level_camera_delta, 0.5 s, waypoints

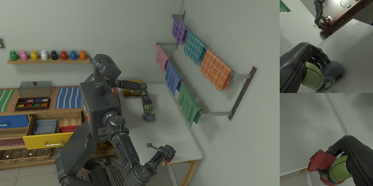R 275 1137 822, 5 100 7, 51 -9 85, 14, tips 14 26 125, 22 54 126, 4 56 126, -13 49 122, -28 50 109. L 161 1165 1273, 12 88 -46, -23 47 85, 30, tips 15 -24 124, 21 -69 125, 4 -70 126, -12 -70 121, -27 -72 109. Base. Camera 1383, 6 60 79, 100 -10 0

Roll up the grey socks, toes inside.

R500500500500500500486t501504499i500498499m500499499r500500499l500501500 L501475499525499507515t501508500i500492500m500492500r500492500l500492500 B500500500
